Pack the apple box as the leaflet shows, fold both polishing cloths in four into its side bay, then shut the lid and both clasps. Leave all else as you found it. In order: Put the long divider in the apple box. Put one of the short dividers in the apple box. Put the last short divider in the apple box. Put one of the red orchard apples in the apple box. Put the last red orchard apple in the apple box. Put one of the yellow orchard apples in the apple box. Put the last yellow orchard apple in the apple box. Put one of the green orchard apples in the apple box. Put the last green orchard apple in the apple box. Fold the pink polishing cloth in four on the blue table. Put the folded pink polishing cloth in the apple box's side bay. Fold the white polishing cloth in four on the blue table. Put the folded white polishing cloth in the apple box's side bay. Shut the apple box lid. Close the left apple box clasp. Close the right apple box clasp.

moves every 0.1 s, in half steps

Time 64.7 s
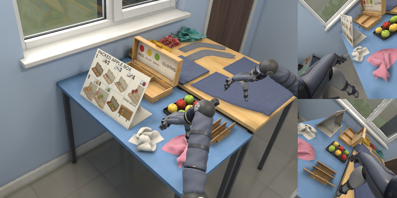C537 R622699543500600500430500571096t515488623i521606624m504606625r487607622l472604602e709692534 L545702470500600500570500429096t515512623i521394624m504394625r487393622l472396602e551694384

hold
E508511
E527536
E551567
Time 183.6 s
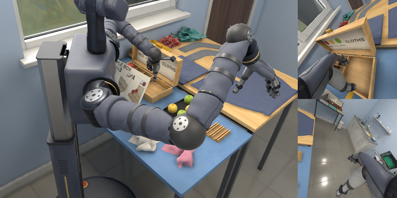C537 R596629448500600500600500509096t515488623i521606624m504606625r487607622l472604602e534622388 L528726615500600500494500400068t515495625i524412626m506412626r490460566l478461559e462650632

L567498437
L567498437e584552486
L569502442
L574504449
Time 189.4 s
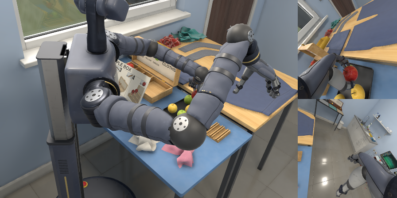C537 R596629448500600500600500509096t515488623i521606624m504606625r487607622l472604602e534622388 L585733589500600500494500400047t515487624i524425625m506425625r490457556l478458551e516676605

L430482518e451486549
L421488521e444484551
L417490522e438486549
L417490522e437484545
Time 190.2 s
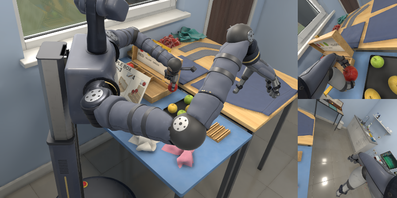C537 R596629448500600500600500509096t515488623i521606624m504606625r487607622l472604602e534622388 L550729599500600500494500400047t515487624i524425625m506425625r490457556l478458551e490669624

L423494535
L431496545
L436498554
L438500559
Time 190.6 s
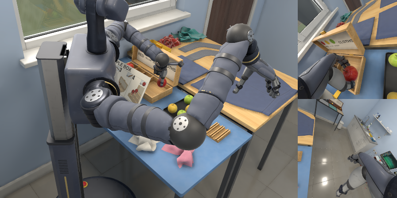C537 R596629448500600500600500509096t515488623i521606624m504606625r487607622l472604602e534622388 L535728609500600500494500400047t515487624i524425625m506425625r490457556l478458551e474660630

L439500561
L439500561
L438498559
L438498559
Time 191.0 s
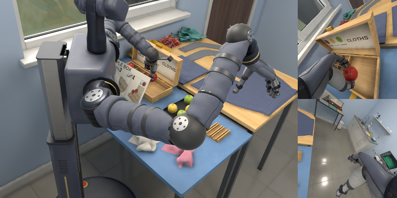C537 R596629448500600500600500509096t515488623i521606624m504606625r487607622l472604602e534622388 L521728622500600500494500400047t515487624i524425625m506425625r490457556l478458551e458647632

L438498559
L439500561
L439500561e442446484
L438500559
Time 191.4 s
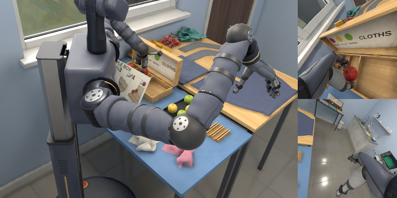C537 R596629448500600500600500509096t515488623i521606624m504606625r487607622l472604602e534622388 L508729635500600500494500400047t515487624i524425625m506425625r490457556l478458551e445634629

L438498559
L437498562
L439498561
L439500561
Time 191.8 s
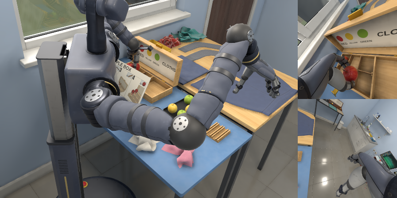C537 R596629448500600500600500509096t515488623i521606624m504606625r487607622l472604602e534622388 L495729648500600500494500400047t515487624i524425625m506425625r490457556l478458551e437625625

L440502559
L440502554
L445508549
L451514542
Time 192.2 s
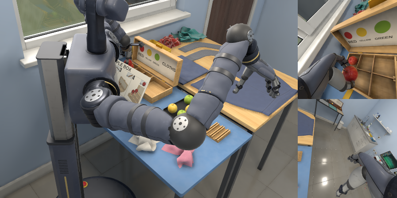C537 R596629448500600500600500509096t515488623i521606624m504606625r487607622l472604602e534622388 L482730660500600500494500400047t515487624i524425625m506425625r490457556l478458551e433619622

L457520534
L460522531
L465524527
L473526520
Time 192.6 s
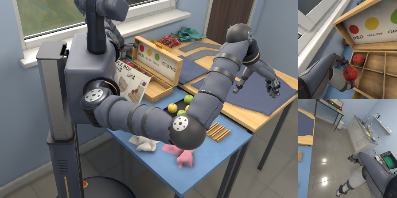C537 R596629448500600500600500509096t515488623i521606624m504606625r487607622l472604602e534622388 L474735666500600500494500400047t515487624i524425625m506425625r490457556l478458551e432621622

L483530512
L491534505
L494534500
L496534499
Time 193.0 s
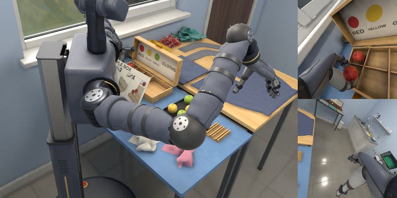C537 R596629448500600500600500509096t515488623i521606624m504606625r487607622l472604602e534622388 L472743668500600500494500400047t515487624i524425625m506425625r490457556l478458551e433625624

L497526499
L498512501
L500502500
hold
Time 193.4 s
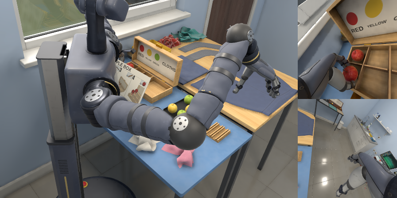C537 R596629448500600500600500509096t515488623i521606624m504606625r487607622l472604602e534622388 L472745668500600500494500400047t515487624i524425625m506425625r490457556l478458551e434628625

hold
hold
hold
L500504500
L498508501
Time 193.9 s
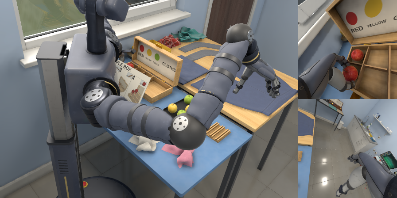C537 R596629448500600500600500509096t515488623i521606624m504606625r487607622l472604602e534622388 L472746667500600500494500400047t515487624i524425625m506425625r490457556l478458551e435628625

L500510500
L500508500
L500508500
L499510498
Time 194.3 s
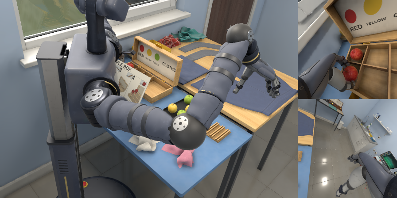C537 R596629448500600500600500509096t515488623i521606624m504606625r487607622l472604602e534622388 L472748668500600500494500400047t515487624i524425625m506425625r490457556l478458551e436630626

L499510498
L500500500
hold
hold
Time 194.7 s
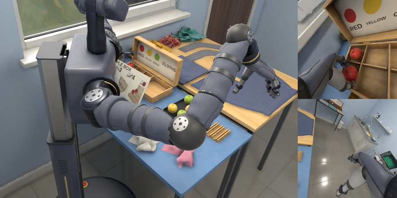C537 R596629448500600500600500509096t515488623i521606624m504606625r487607622l472604602e534622388 L472748668500600500494500400047t515487624i524425625m506425625r490457556l478458551e436630626

hold
hold
hold
L500500500502502499500
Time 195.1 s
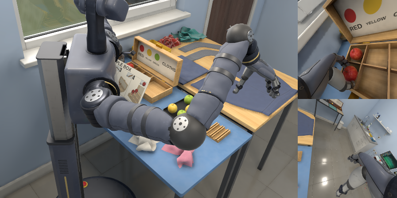C537 R596629448500600500600500509096t515488623i521606624m504606625r487607622l472604602e534622388 L472748667500600500494500400047t515487624i524425625m506425625r490457556l478458551e436630626

L498500501502506499500
L498500501500510500500
L499500503500512500500
L499500503500514500500
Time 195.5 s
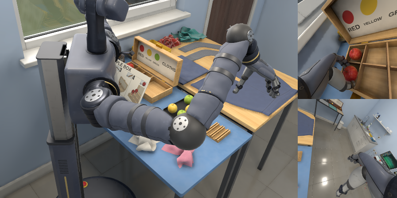C537 R596629448500600500600500509096t515488623i521606624m504606625r487607622l472604602e534622388 L472748668500600500487500401047t515487624i524425625m506425625r490457556l478458551e435630626

L499498503500514500500
L499498503502512499500
hold
hold
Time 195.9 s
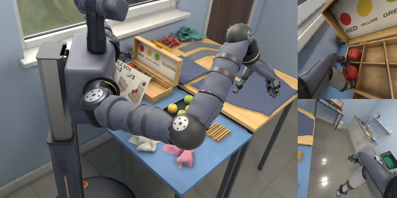C537 R596629448500600500600500509096t515488623i521606624m504606625r487607622l472604602e534622388 L472748668500600501480501402047t515487624i524425625m506425625r490457556l478458551e434630625

L500500500500500500500
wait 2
L500502500
L500508500
L500510500
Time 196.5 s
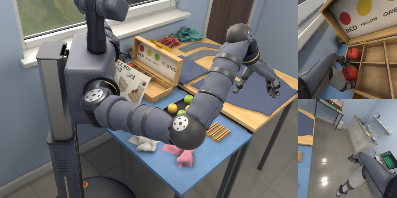C537 R596629448500600500600500509096t515488623i521606624m504606625r487607622l472604602e534622388 L472749668500600500480500402047t515487624i524425625m506425625r490457556l478458551e434631625

L502510499
L500506500
hold
L500500500
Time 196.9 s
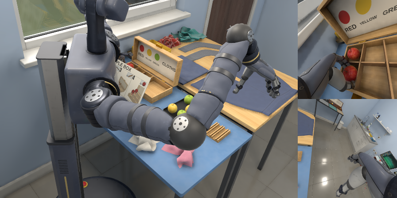C537 R596629448500600500600500509096t515488623i521606624m504606625r487607622l472604602e534622388 L472750668500600501480501402047t515487624i524425625m506425625r490457556l478458551e435632626

L500500500
hold
hold
hold
hold
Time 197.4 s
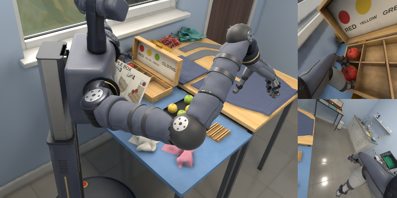C537 R596629448500600500600500509096t515488623i521606624m504606625r487607622l472604602e534622388 L472750668500600501480501402047t515487624i524425625m506425625r490457556l478458551e435632626

Lt500493499i499503499m500504499
Lt500499500i500501500m500501500
Lt500501500i500499500m500499500
Lt500502500i500497500m500497500
Lt500503500i500496500m500496500
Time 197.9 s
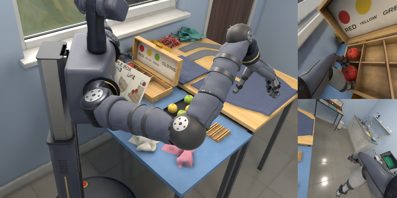C537 R596629448500600500600500509096t515488623i521606624m504606625r487607622l472604602e534622388 L472750668500600501480501402051t515489624i524423625m506423626r490457556l478458551e435632626

hold
Lt500501500i500497500m500497500r500501502l500501501
Lt500498500
Ll500501501
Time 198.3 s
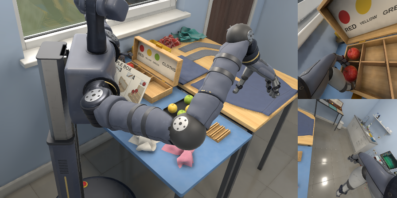C537 R596629448500600500600500509096t515488623i521606624m504606625r487607622l472604602e534622388 L472750668500600500480501402055t515490624i524420625m506419626r490458558l478459552e435632626

Lm500499500r500500502l500500501
Li500498500l501500501
Lr500500502l501500502
Lr500501501
Li500497500
hold
L500494500
L500484500i501497500
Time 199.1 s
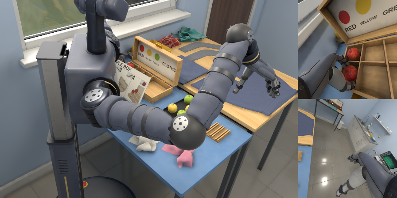C537 R596629448500600500600500509096t515488623i521606624m504606625r487607622l472604602e534622388 L472750668500600500480501402055t515489624i523419625m506419626r490459560l478459554e434631626

L500476500
L500472500i500501500r500500502l500501502
L500470500l501502503
L504464499t500499500r500500502l501501504
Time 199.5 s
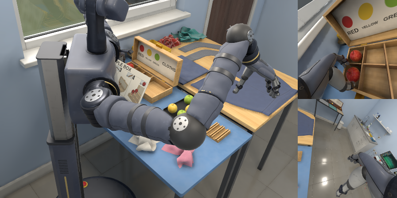C537 R596629448500600500600500509096t515488623i521606624m504606625r487607622l472604602e534622388 L472744668500600501480501402056t515489624i524418625m506419626r490459562l478460556e433627624

L504458499r500500502l501501503
L504454499r500500502l500500502
L504462501r500500502
Lr500500502l500500501
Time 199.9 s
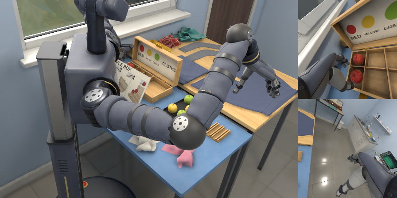C537 R596629448500600500600500509096t515488623i521606624m504606625r487607622l472604602e534622388 L473735668500600501480501402055t515488624i524418625m506419626r490459564l479461559e431620621

L502496499
hold
hold
L528488478500498500500t500507500i500493500m500493500
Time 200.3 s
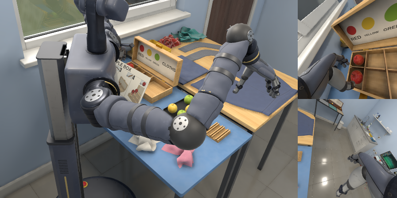C537 R596629448500600500600500509096t515488623i521606624m504606625r487607622l472604602e534622388 L473735668500600501480501402055t515488624i524418625m506419626r490459565l479461560e431620621

L558476455498494501500
L572474444498494501500i500495500r500501501
L570482440500494500500
L570492438500494500500
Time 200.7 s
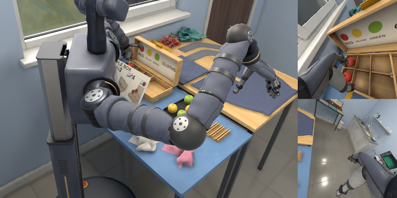C537 R596629448500600500600500509096t515488623i521606624m504606625r487607622l472604602e534622388 L487730657500600500484500401068t515495624i524412625m506412626r490460566l479461560e435619622

L569498436
L566502435500496500500
L568502434500494500500
L568502434
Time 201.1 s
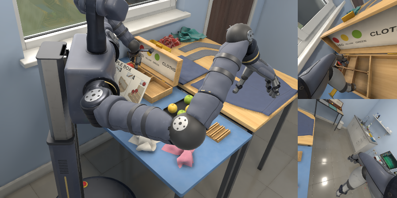C537 R596629448500600500600500509096t515488623i521606624m504606625r487607622l472604602e534622388 L501730643500600500488500401068t515495624i524412625m506412626r490460566l479461560e441626627

L568502434498496501500
L568502434500494500500
L568502434
L568502434500496500500
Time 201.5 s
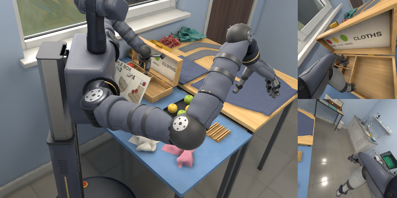C537 R596629448500600500600500509096t515488623i521606624m504606625r487607622l472604602e534622388 L516730629500600500491500400068t515495624i524412625m506412626r490460566l479461560e451639631

L568502434498496501500
L568502434500496500500
L566502435500494500500
L566502433
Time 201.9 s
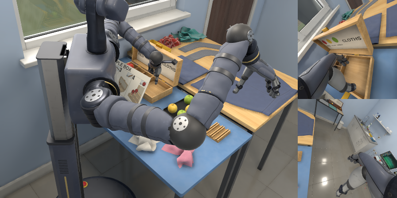C537 R596629448500600500600500509096t515488623i521606624m504606625r487607622l472604602e534622388 L531731615500600500495500400068t515495624i524412625m506412626r490460566l479461560e467655632

L566504433500496500500
L560506429500496500500
L552508425
L545512421e573548466
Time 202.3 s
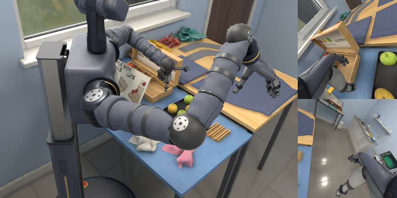C537 R596629448500600500600500509096t515488623i521606624m504606625r487607622l472604602e534622388 L543732599499600500497500400068t515495624i524412625m506412626r490460566l479461560e484670626

L538516419e571544461
L532518426e562542460
L527522436e550540460
L522528446e540534463
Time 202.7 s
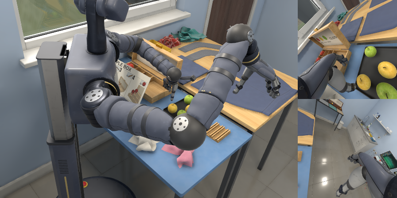C537 R596629448500600500600500509096t515488623i521606624m504606625r487607622l472604602e534622388 L550735585500600500497500400068t515495624i524412625m506412626r490460566l479461560e498679617

L517528456e531526468
L511518475
hold
hold
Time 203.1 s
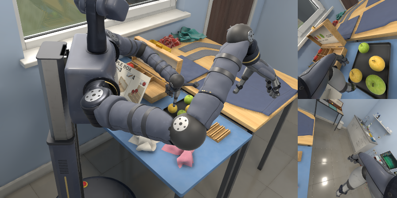C537 R596629448500600500600500509096t515488623i521606624m504606625r487607622l472604602e534622388 L553740577500600500497500400068t515495624i524412625m506412626r490460566l479461560e502683612

L498500501
L498504501
L500518500
L500532500
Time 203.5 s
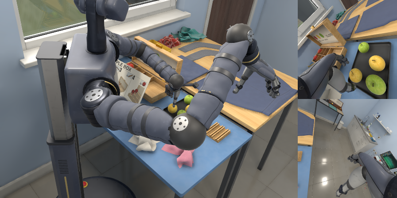C537 R596629448500600500600500509096t515488623i521606624m504606625r487607622l472604602e534622388 L553741577500600500497500400068t515495624i524412625m506412626r490460566l479461560e502683612

L500536500
L500532500
L500526500
L500520500
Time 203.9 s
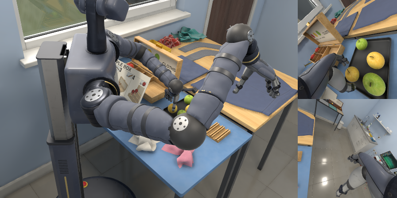C537 R596629448500600500600500509096t515488623i521606624m504606625r487607622l472604602e534622388 L553748577500600500497500400068t515495624i524412625m506412626r490460566l479461560e501686611

L500516500
L498514501
L498510501
L500504500
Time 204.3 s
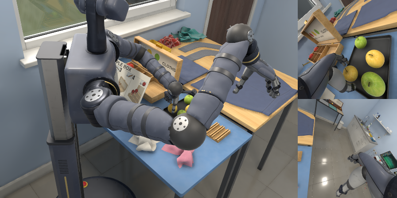C537 R596629448500600500600500509096t515488623i521606624m504606625r487607622l472604602e534622388 L553751578500600500497500400068t515495624i524412625m506412626r490460566l479461560e501687610

hold
hold
Lt500491500i500509500m500508500
Lt500488500i500512500m500512500
Lt500488500i500512500m500512500
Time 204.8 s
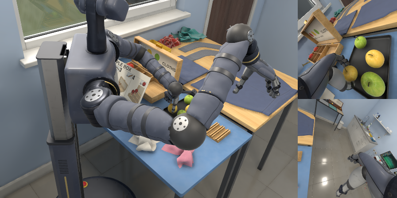C537 R596629448500600500600500509096t515488623i521606624m504606625r487607622l472604602e534622388 L553752578500600500497500400054t515488625i524419625m506419626r490460566l479461560e501687610

Lt500499500i500501500m500501500
Lt500495499i499501500m500500499r500499498l500500499
Lt501490499i499502500m500502499r500500497l501500497
Lt501490499i499504500m500504499r500500497
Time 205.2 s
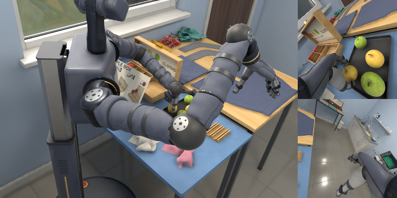C537 R596629448500600500600500509096t515488623i521606624m504606625r487607622l472604602e534622388 L553752577500600500497500400050t515485624i523421626m506420625r490460564l479461558e501687610

Lt501489499i500508499m500507499r500500497l501499497
Lt500489499r500500497l501500497
Lm500507499r500500497l500500498
Lr500500497l500500498
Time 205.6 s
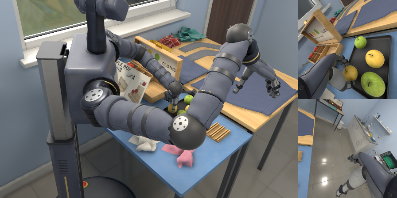C537 R596629448500600500600500509096t515488623i521606624m504606625r487607622l472604602e534622388 L553752578500600500497500400049t515485624i524422625m506422625r490460560l479461555e501687610

Lr500500497l500500498
hold
L500494500t501488498r500499498l500499498
L500480500
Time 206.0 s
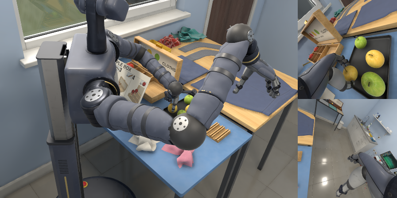C537 R596629448500600500600500509096t515488623i521606624m504606625r487607622l472604602e534622388 L553751577500600500497500400048t515485624i524422625m506422625r491460558l479460552e501687610

L500468500
L499464503r499499499l500499499
L498458505e502480512
L498452511e501472516
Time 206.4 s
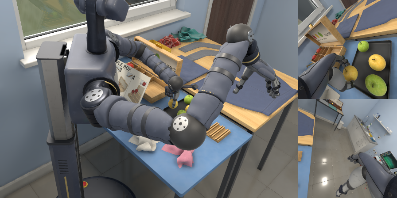C537 R596629448500600500600500509096t515488623i521606624m504606625r487607622l472604602e534622388 L553742578500600500497500400048t515485624i524422625m506422625r490459557l478459551e501684612

L496450518r500498499l500499500
L492452526
L485460541
L476472559
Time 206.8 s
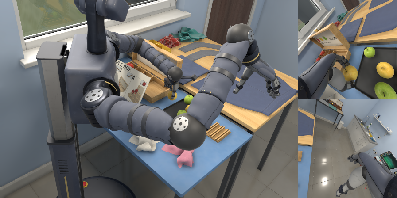C537 R596629448500600500600500509096t515488623i521606624m504606625r487607622l472604602e534622388 L551733586500600500497500400048t515485624i524422625m506422625r490457556l478458551e497678618

L470482572
L465484577
L460486575
L452492569500502500500
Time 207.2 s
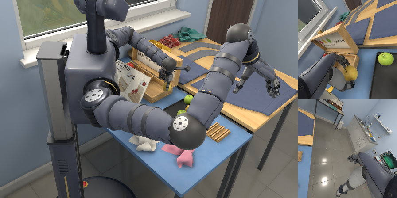C537 R596629448500600500600500509096t515488623i521606624m504606625r487607622l472604602e534622388 L543730602500600500497500400048t515485624i524422625m506422625r490457556l478458551e484669626

L446494565500504500500
L441496563500504500500
L439498561500506500500
L436500560500506500500
